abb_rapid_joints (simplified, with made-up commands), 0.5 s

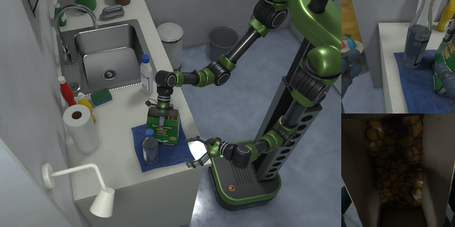R joints -22 40 81 29 -92 140, 647 65 1185, 0 0 -100, -33 -94 0, 103, tips 0 -61 146, 12 59 147, -12 59 147. L joints 27 -6 123 71 -87 43, 564 266 1199, 93 -15 -34, -16 -99 0, 107, tips 0 63 146, 12 -61 147, -12 -61 147. Torso joints 789. Camera 793 910 2462, -12 -56 -82, -98 19 1
T_ROB_R: MoveAbsJ [-22.0,39.7,81.2,28.7,-91.5,139.7], v10, fine, tool0;
T_ROB_R: g_MoveTo 103.0;
T_ROB_R: Set_thumb [0.0,-61.0,145.5];
T_ROB_R: Set_index [11.5,59.1,147.1];
T_ROB_R: Set_middle [-11.5,59.1,147.1];
T_ROB_L: MoveAbsJ [27.2,-5.9,123.2,70.9,-86.7,42.6], v10, fine, tool0;
T_ROB_L: g_MoveTo 106.6;
T_ROB_L: Set_thumb [0.0,62.8,145.9];
T_ROB_L: Set_index [11.5,-61.0,146.8];
T_ROB_L: Set_middle [-11.5,-60.7,146.5];
Set_torso [788.6];

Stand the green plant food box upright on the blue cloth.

T_ROB_R: MoveAbsJ [-22.0,41.6,82.6,28.7,-94.4,141.2], v30, fine, tool0;
T_ROB_R: g_MoveTo 105.9;
T_ROB_R: Set_thumb [0.0,-61.4,145.5];
T_ROB_R: Set_index [11.5,61.1,146.9];
T_ROB_R: Set_middle [-11.5,61.0,146.9];
T_ROB_L: g_MoveTo 106.8;
T_ROB_L: Set_thumb [0.0,62.7,145.9];
T_ROB_L: Set_index [11.5,-61.6,146.6];
T_ROB_L: Set_middle [-11.5,-61.7,146.4];
